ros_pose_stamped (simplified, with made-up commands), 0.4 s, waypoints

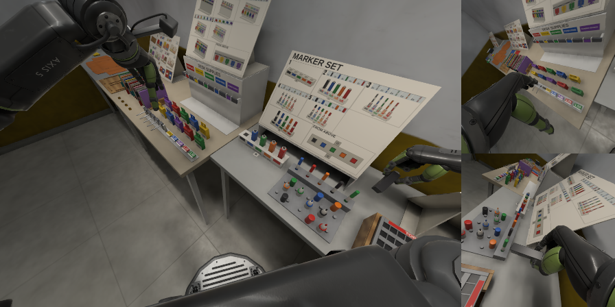R 232 -530 148, 8 18 -98, 92 36 14, 6, tips 15 31 124, 16 61 126, 7 44 66, -10 41 59, -21 39 54. L 553 99 301, 0 0 -100, -100 0 0, 96, tips 15 12 123, 21 -106 124, 4 -106 125, -13 -107 122, -28 -104 102. Base. Camera 96 -19 526, 64 -14 -75, -21 -98 0
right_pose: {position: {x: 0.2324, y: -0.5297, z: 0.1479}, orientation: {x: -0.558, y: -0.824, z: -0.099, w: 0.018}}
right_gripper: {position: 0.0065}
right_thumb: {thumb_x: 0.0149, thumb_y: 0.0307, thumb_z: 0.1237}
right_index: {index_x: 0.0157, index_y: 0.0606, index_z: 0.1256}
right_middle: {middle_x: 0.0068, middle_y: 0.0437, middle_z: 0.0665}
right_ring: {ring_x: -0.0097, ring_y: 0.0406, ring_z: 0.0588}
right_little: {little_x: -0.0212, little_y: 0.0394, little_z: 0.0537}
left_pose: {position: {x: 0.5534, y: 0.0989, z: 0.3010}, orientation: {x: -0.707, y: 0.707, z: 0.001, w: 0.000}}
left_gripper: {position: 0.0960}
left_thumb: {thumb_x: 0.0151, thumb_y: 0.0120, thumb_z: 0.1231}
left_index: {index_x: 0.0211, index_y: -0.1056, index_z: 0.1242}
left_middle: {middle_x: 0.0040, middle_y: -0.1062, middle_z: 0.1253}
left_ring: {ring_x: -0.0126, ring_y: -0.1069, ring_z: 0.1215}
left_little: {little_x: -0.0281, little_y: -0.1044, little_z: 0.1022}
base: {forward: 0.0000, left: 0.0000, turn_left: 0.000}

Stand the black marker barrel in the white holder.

right_pose: {position: {x: 0.3006, y: -0.4505, z: 0.1716}, orientation: {x: -0.418, y: -0.907, z: -0.038, w: -0.009}}
right_gripper: {position: 0.0000}
right_thumb: {thumb_x: 0.0159, thumb_y: 0.0419, thumb_z: 0.1203}
right_index: {index_x: 0.0176, index_y: 0.0485, index_z: 0.1220}
right_middle: {middle_x: 0.0068, middle_y: 0.0437, middle_z: 0.0635}
right_ring: {ring_x: -0.0098, ring_y: 0.0414, ring_z: 0.0573}
right_little: {little_x: -0.0212, little_y: 0.0404, little_z: 0.0517}
left_pose: {position: {x: 0.5544, y: 0.0979, z: 0.3006}, orientation: {x: -0.707, y: 0.707, z: 0.001, w: 0.000}}
